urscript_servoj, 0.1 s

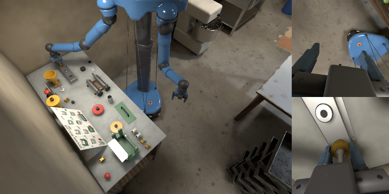R joints 73 38 53 0 -91 -118, 245 -762 78, 0 0 -100, 70 -71 0, 41. L joints 40 2 113 0 -115 -40, 351 442 109, 0 0 -100, 0 -100 0, 94. Torso joints 768. Base. Camera 1135 342 1380, -50 -12 -86, -26 97 1
servoj([1.2786, 0.6708, 0.9204, 0.0023, -1.5961, -2.0587]) # right
rq_move(143) # right
servoj([0.6942, 0.0342, 1.9753, 0.0002, -2.0089, -0.6934]) # left
rq_move(0) # left
set_torso([0.768])
set_base([0.000, 0.000, 0.0000])

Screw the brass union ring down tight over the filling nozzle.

servoj([1.2790, 0.6737, 0.9145, 0.0039, -1.5917, -1.6142]) # right
rq_move(172) # right
servoj([0.6927, 0.0341, 1.9761, -0.0003, -2.0093, -0.6922]) # left
set_base([0.000, 0.000, 0.0002])
